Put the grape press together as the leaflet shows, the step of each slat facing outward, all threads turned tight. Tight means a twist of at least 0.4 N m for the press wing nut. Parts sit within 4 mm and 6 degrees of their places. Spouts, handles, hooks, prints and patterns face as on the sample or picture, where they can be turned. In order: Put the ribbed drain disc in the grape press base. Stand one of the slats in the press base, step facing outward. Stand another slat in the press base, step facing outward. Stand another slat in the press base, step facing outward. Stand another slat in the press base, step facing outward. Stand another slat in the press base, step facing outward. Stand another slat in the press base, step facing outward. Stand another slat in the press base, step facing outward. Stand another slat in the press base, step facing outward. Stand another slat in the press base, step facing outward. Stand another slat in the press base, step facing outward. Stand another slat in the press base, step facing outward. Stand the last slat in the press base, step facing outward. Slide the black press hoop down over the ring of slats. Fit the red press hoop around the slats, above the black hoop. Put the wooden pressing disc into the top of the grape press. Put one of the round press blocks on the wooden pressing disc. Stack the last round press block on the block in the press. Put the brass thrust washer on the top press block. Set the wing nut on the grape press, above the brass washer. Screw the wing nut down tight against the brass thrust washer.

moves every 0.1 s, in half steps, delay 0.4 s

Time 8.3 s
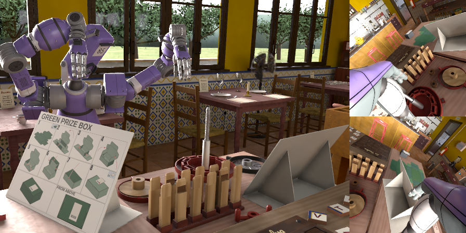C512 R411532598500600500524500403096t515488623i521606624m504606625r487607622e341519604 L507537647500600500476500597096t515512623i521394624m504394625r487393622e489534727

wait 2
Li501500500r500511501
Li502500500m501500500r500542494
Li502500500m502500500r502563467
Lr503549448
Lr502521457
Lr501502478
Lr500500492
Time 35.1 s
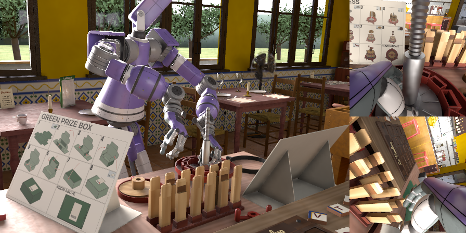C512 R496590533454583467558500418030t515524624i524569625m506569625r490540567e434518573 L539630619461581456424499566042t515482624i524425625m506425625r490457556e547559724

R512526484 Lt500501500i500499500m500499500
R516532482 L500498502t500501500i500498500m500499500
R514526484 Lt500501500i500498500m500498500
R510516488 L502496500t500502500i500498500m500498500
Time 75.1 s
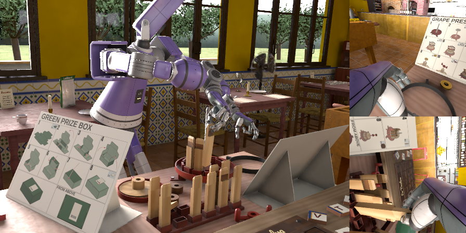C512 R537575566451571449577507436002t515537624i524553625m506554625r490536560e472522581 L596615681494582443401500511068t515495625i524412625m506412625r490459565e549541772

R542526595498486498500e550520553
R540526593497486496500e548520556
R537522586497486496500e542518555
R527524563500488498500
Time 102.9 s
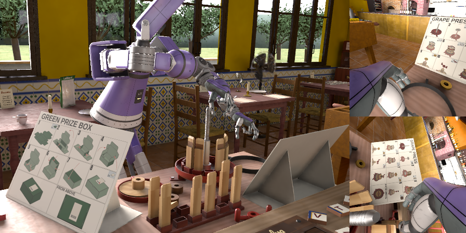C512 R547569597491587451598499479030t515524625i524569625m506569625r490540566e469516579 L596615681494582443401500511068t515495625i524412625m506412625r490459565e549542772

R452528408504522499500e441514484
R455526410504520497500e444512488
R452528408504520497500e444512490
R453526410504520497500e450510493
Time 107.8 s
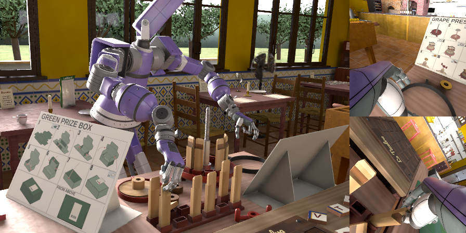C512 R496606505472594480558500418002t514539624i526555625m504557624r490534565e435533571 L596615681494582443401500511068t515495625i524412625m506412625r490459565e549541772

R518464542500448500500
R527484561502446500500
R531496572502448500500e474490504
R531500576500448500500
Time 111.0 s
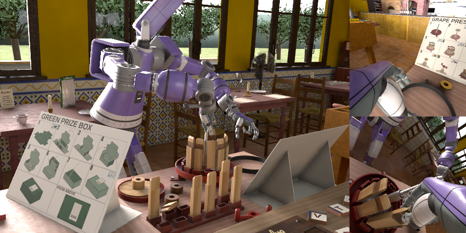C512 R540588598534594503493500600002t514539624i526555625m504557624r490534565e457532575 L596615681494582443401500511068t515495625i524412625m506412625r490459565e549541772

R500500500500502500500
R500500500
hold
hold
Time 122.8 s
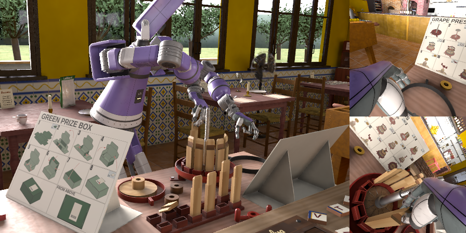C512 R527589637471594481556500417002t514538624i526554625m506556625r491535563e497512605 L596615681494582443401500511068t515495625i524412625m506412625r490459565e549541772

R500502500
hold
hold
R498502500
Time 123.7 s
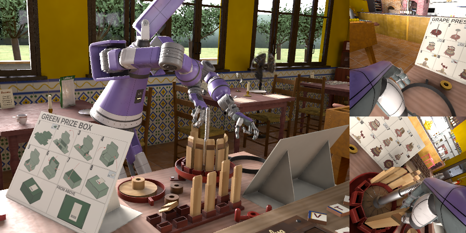C512 R527590637471594480550497413002t514538624i526554625m506556625r491535563e498514607 L596615681494582443401500511068t515495625i524412625m506412625r490459565e549541772

R500528500
R500526500
R500516500
hold
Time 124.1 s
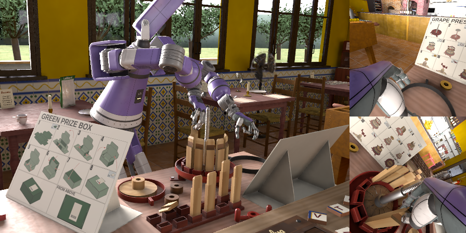C512 R527593637471594480550497413002t514538624i526554625m506556625r491535563e498516608 L596615681494582443401500511068t515495625i524412625m506412625r490459565e549541772

hold
Rt505531484i495485493m499485492
Rt501511496i498495498m500495498
R500500500t500499500i500501500m499500500
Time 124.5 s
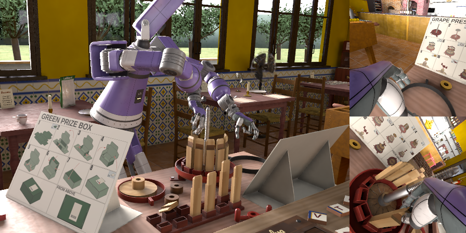C512 R527598637471594480550497413002t514538624i526554625m506556625r491535563e499519608 L596615681494582443401500511068t515495625i524412625m506412625r490459565e549541772

R500496500i499502500m498501500
R498482500t500499500i500502500m499502500
R494468499t500499500i500502500m499502500e495474495
R470460488502500498500t500495500i500506500m499506500r500501501e480466473
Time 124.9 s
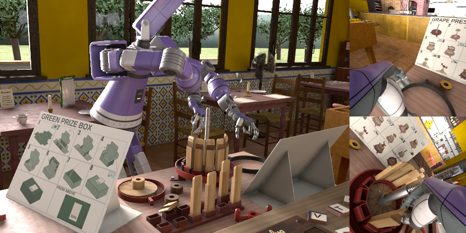C512 R527598637472594480550497413004t515537624i526555625m508556625r491535563e499519608 L596615681494582443401500511068t515495625i524412625m506412625r490459565e549541772

R440462478505498495500t500490500i499511500m500510500r500503502e465466453
R417478468507498491500t501490500i499510500m500509500r500504502
R405500459507498491500i498507500e446486437
R413508442507498491500r500502501e434480433
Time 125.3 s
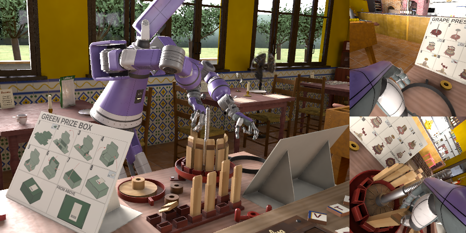C512 R526594637472594481550497413009t514535625i526558625m506559625r491535563e499516608 L596615681494582443401500511068t515495625i524412625m506412625r490459565e549541772

R431510425508498489500i499501500e412482424
R461510409508498489500e394484420
R491510398509498491500e382486428
R515510397509498491500e380502439
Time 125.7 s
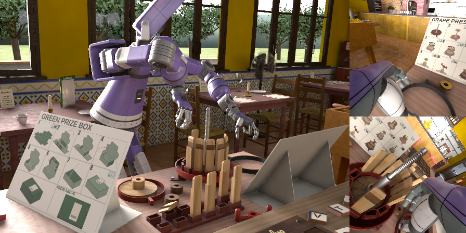C512 R508590629479597485551498414030t515524625i524569625m506569625r491539565e489511596 L596615681494582443401500511068t515495625i524412625m506412625r490459565e549541772

R528508399506498489500e381532448
R533508396506498489500e387548460
R535506396507498491500e407536475
R538506398505498491500e435516487
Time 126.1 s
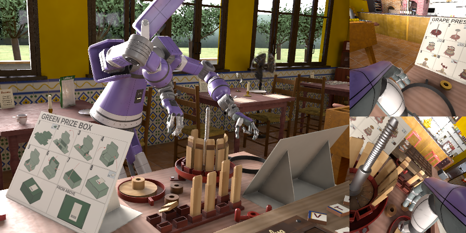C512 R502593609487599491553499415030t515524625i524569625m506569625r491539566e467508579 L596615680494582443401500511068t515495625i524412625m506412625r490459565e549541772

R542504399505498489500e457504494
R542506399506498489500e469504496
R542506401506498489500e479506497
R544504401506498489500e494506499
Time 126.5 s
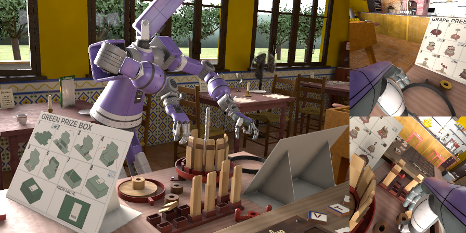C512 R509594587494600497554500416030t515524625i524569625m506569625r491539566e443515571 L596615680494582443401500511068t515495625i524412625m506412625r490459565e549541772

R546502400506498489500e510506501
R546504400506498489500e520508501
R547504404506498489500e529510502
R547504404506498489500e539512504
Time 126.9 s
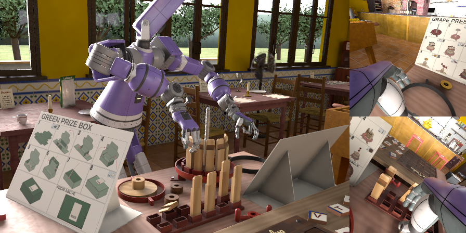C512 R518595565501600501555500417030t515524625i524569625m506569625r491539566e436516570 L596615681494582443401500511068t515495625i524412625m506412625r490459565e549541772

R542504413506498489500
R535500432505500491500
R524502458503500495500
R516500482501500496500
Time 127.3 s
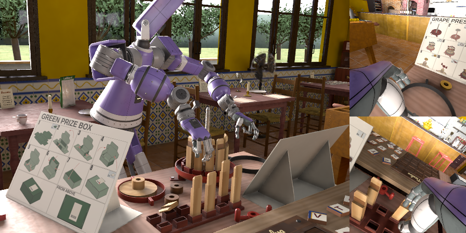C512 R527596544509599507557500418030t515524625i524569625m506569625r491539566e440517570 L596615681494582443401500511068t515495625i524412625m506412625r490459565e549541772

hold
hold
hold
hold
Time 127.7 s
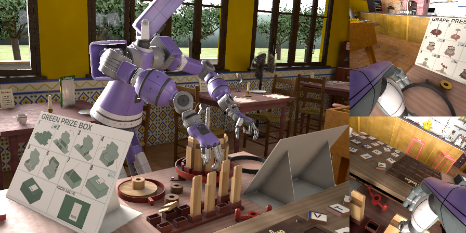C512 R533597531513599510558500418030t515524625i524569625m506569625r491539566e447521571 L596615681494582443401500511068t515495625i524412625m506412625r490459565e549541772

R500512500t500504500i500498500m500497500
R500524500t500506500i500496500m500495500
R502534500500502500500i500496500m500495500
R502540500500504500500t500505500i500496500m500495500
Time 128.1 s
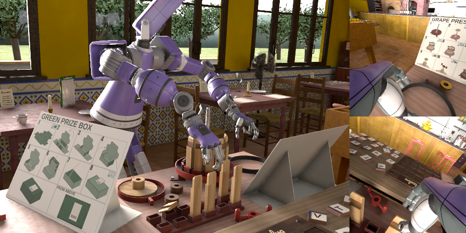C512 R534597531514598510558500418030t515524625i524569625m506569625r491539566e448521571 L596615681494582443401500511068t515495625i524412625m506412625r490459565e549541772

R500538500t500504500i500496500m500495500
R500528500500502500500t500505500i500496500m500495500
R500514500t500505500i500495500m500495500
Rt500505500i500495500m500495500
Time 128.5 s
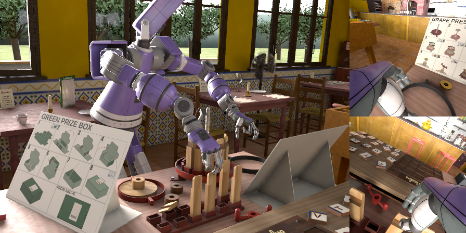C512 R534602531514598510557500418020t515529625i524565625m506564625r491539566e449523572 L596615681494582443401500511068t515495625i524412625m506412625r490459565e549541772

R500500500t500505500i500495500m500495500
Rt499500500i500495500m500499500
Rt500502499i500498500m500499499
Rt501518493i498493497m499492496r499501499
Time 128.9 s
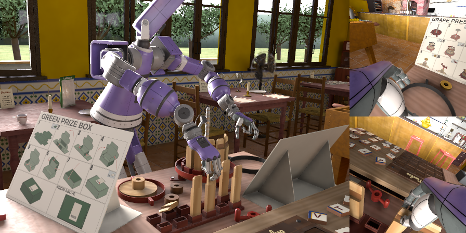C512 R534607531514598510556500417009t515535625i524560625m506558625r491539566e451527572 L596615681494582443401500511068t515495625i524412625m506412625r490459565e549541772

Rt504534484i497487494m499485492r500500497
Rt506542476i496481491m499479488r500500497
Ri496481491r500494500
Rr500495501
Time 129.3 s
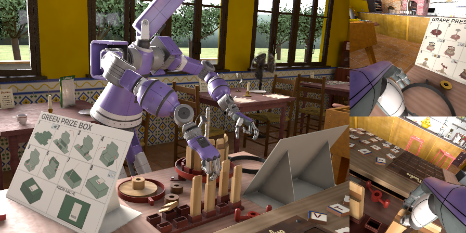C512 R534607531514598510556500417006t515536625i524556626m506556626r491540566e451527572 L596615681494582443401500511068t515495625i524412625m506412625r490459565e549541772

Rr500496502
Ri492482491
hold
hold
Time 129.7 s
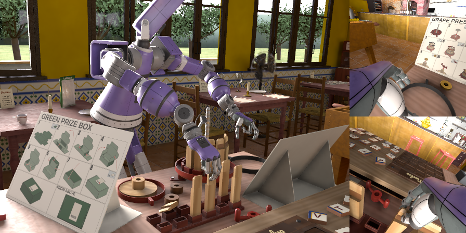C512 R534607531514598510556500417002t515538624i527554625m505556625r490536564e451527572 L596615681494582443401500511068t515495625i524412625m506412625r490459565e549541772

hold
hold
hold
hold
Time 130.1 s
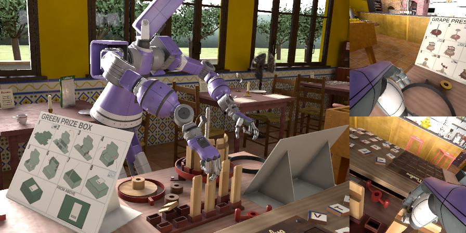C512 R534607531514598510556500417002t515538624i525555625m505556625r490534565e451527572 L596615681494582443401500511068t515495625i524412625m506412625r490459565e549541772

R500482500e500484498
R500460500500498500500
R500432500500490500500
R499414506500482502500
R489420536500472500500
R476448570500464500500e438466493
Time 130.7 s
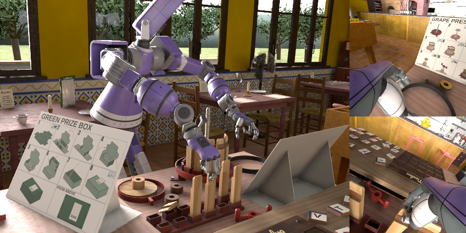C512 R534606531514598510556500417002t515538624i525555625m505556625r490534565e451526572 L596615681494582443401500511068t515495625i524412625m506412625r490459565e549541772

R467472592502462500500
R466492602502464500500
R463502608502466502500
R465500606502466502500
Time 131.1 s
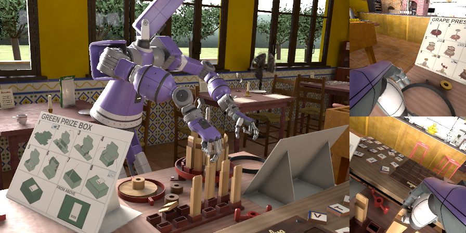C512 R533590534513599511566500425002t515539624i525555625m505556625r490534565e444518571 L596615681494582443401500511068t515495625i524412625m506412625r490459565e549541772

R463502606502466500500e458496502
R463502606500468500500
R463502608502468502500
R465500606502466502500
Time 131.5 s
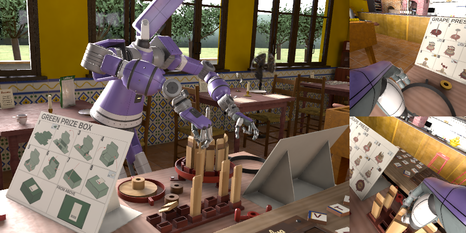C512 R526587555509599514583500445002t515539624i525555625m505556625r490534565e430515570 L596615681494582443401500511068t515495625i524412625m506412625r490459565e549541772

R465502606502466500500
R463502608502466500500
R463500608502466502500e494498501
R470502603502468502500e510494499
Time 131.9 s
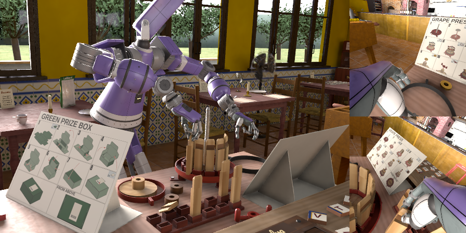C512 R518587578506599516594500467002t515539624i525555625m505556625r490534565e421515571 L596615681494582443401500511068t515495625i524412625m506412625r490459565e549541772

R503506589500474500500
R535508572500478500500
R549506543
R543506516502496500500
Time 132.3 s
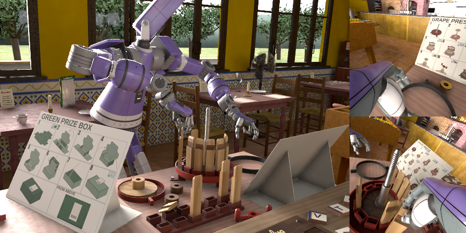C512 R510587602501599517600500492002t515539624i525555625m505556625r490534565e418516571 L596615681494582443401500511068t515495625i524412625m506412625r490459565e549541772

R523502503
hold
hold
hold
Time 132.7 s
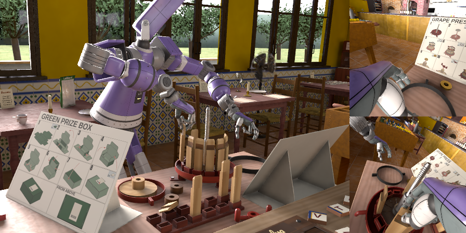C512 R515588617498599517600501508002t515539624i525555625m505556625r490534565e430516570 L596615681494582443401500511068t515495625i524412625m506412625r490459565e549541772

R500504500500502500500
R498508498500504498500
R498508498
R498506500500502498500
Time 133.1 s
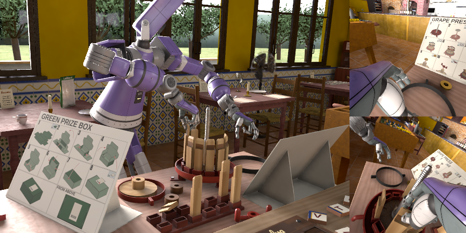C512 R518588617499598517600500508002t515539624i525555625m505556625r490534565e434516570 L596615681494582443401500511068t515495625i524412625m506412625r490459565e549541772

R498504500
hold
R500500500
hold
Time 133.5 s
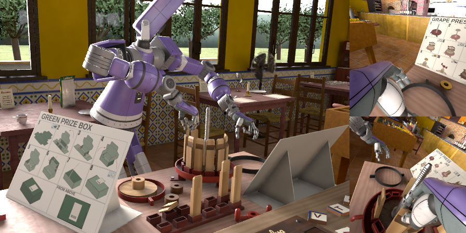C512 R517589617500598517600499506002t515539624i525555625m505556625r490534565e433517570 L596615681494582443401500511068t515495625i524412625m506412625r490459565e549541772

hold
R500502500
R500504500
R500508500
R500514500
R500520500
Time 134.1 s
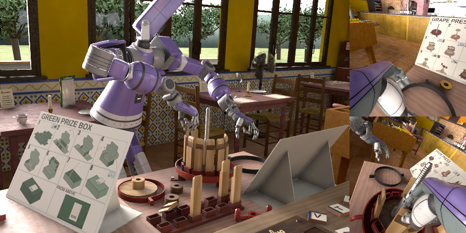C512 R517590617500599517600499506002t515539624i525555625m505556625r490534565e433517570 L596615681494582443401500511068t515495625i524412625m506412625r490459565e549541772

R500526500
R500530500e506512499
R500528500e508512501
R500516500e506508501
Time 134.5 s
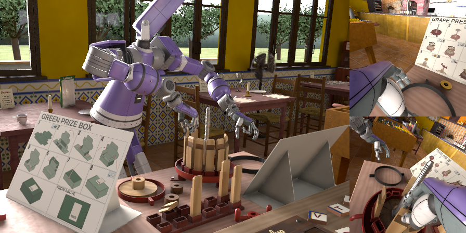C512 R517592617500599517600499506002t515539624i525555625m505556625r490534565e433519570 L596615681494582443401500511068t515495625i524412625m506412625r490459565e549541772

Re500504500
hold
hold
Rt505532484i496485493m500484491
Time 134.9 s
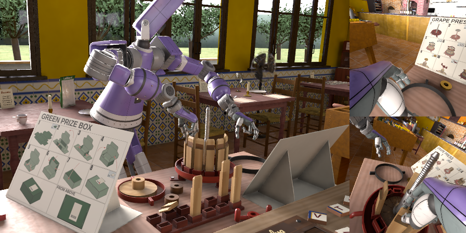C512 R517598617500599517600499506002t515539624i525555625m505556625r490534565e434522570 L596615681494582443401500511068t515495625i524412625m506412625r490459565e549541772

R500498500t501511496i499495498m500494497
Rt500499500i500501500m501500500
R500494500t500499500i499502500m501501500
R500484500t500499500i500502500m500502500
R503470495498502500500t500499500i500502500m499502500
R513458480496510501500t500495500i500505500m500506500r500501500
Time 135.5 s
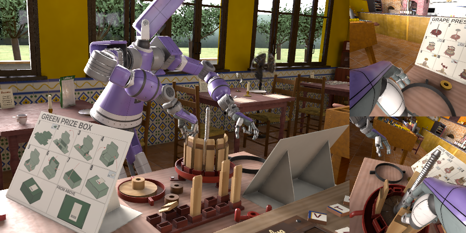C512 R517598617500599517600499506003t515538624i526555625m504556625r490534565e434522570 L596615681494582443401500511068t515495625i524412625m506412625r490459565e549541772

R525452462494518503500t500490500i499511500m500510500r500503501e504466501
R538464440493526505500t501490500m501509500r500504501e514470502
R550482424491534505500r500504501e527482502
R554492415489538506500r500503500e535488503
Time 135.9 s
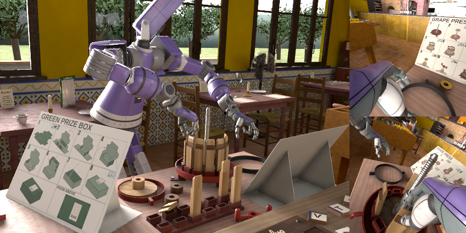C512 R518595617500599517600499505008t514535624i525558625m505559626r490534565e434520570 L596615681494582443401500511068t515495625i524412625m506412625r490459565e549541772

R552494416489538506500e539490504
R554492415489538506500e546488508
R554494415489538506500e554494510
R553494418488536504500e554494512
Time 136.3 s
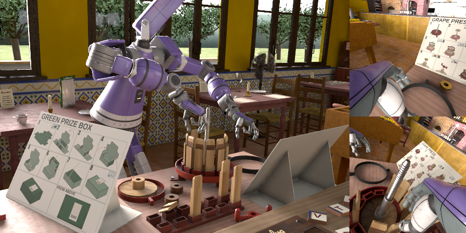C512 R525587604500599511599501486029t515525624i524569625m506569626r490538566e437515570 L596615681494582443401500511068t515495625i524412625m506412625r490459565e549541772

R553496418487538506500
R553498418487540506500
R552508424487540506500
R542534439487542506500
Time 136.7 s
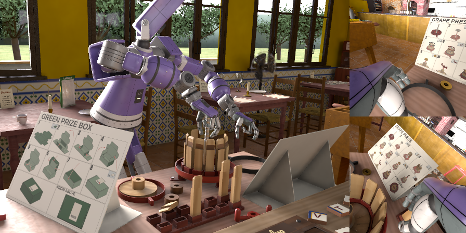C512 R537586586498600504591504459030t515524624i524569625m506569626r490540566e447513572 L596615681494582443401500511068t515495625i524412625m506412625r490459565e549541772

R527554460486538504500e569528530
R513554478490528503500
R505538493494518501500
R500522500
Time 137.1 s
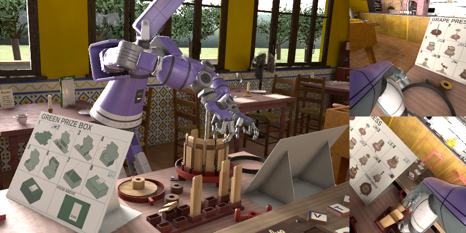C512 R547586567493600497575503434030t515524624i524569625m506569626r490540566e461513576 L596615681494582443401500511068t515495625i524412625m506412625r490459565e549541772

R500506500498502500500
hold
hold
hold
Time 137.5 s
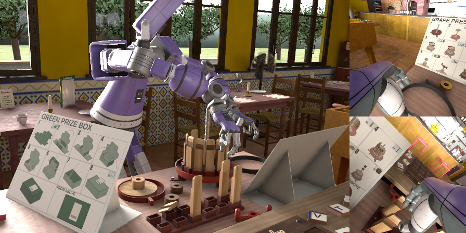C512 R551596562489599493558501419030t515524624i524569625m506569626r490540566e472519581 L596615681494582443401500511068t515495625i524412625m506412625r490459565e549541772

hold
hold
R500512500t500505500i499497500m501495499
R500524500t500506500i499496500m501494499
R500536500i500496500m500495500
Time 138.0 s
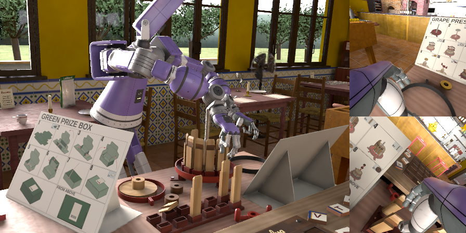C512 R551597562488599492557500418030t515524624i524569625m506569626r490540566e472519581 L596615681494582443401500511068t515495625i524412625m506412625r490459565e549541772

R500540500500502500500t500505500i500496500m500495500
R498538500t500504500i500496500m500495500
R500528502t500504500i500496500m500495500
R500516500t500504500i500496500m500495500
